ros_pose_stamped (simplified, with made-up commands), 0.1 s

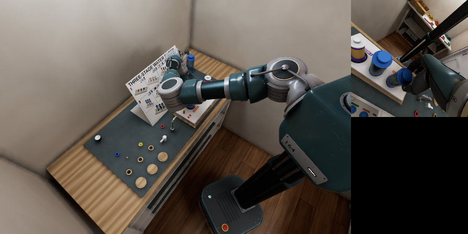R 122 -563 184, 1 1 -100, -59 81 0, 44, tips 15 17 124, 20 74 124, 4 77 125, -13 77 122, -28 79 109. Base. Camera 479 53 954, -22 -52 -82, -92 39 0
pose: {position: {x: 0.1217, y: -0.5634, z: 0.1841}, orientation: {x: -0.311, y: 0.951, z: 0.003, w: 0.005}}
gripper: {position: 0.0436}
thumb: {thumb_x: 0.0149, thumb_y: 0.0169, thumb_z: 0.1241}
index: {index_x: 0.0201, index_y: 0.0739, index_z: 0.1243}
middle: {middle_x: 0.0041, middle_y: 0.0771, middle_z: 0.1251}
ring: {ring_x: -0.0128, ring_y: 0.0772, ring_z: 0.1220}
little: {little_x: -0.0276, little_y: 0.0788, little_z: 0.1091}
base: {forward: 0.0000, left: 0.0000, turn_left: 0.000}

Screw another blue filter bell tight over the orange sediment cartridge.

pose: {position: {x: 0.1204, y: -0.5616, z: 0.1809}, orientation: {x: -0.494, y: 0.870, z: 0.001, w: 0.007}}
gripper: {position: 0.0240}
thumb: {thumb_x: 0.0149, thumb_y: 0.0289, thumb_z: 0.1241}
index: {index_x: 0.0211, index_y: 0.0649, index_z: 0.1253}
middle: {middle_x: 0.0041, middle_y: 0.0651, middle_z: 0.1251}
ring: {ring_x: -0.0128, ring_y: 0.0642, ring_z: 0.1220}
little: {little_x: -0.0276, little_y: 0.0668, little_z: 0.1091}
base: {forward: -0.0001, left: 0.0000, turn_left: 0.000}
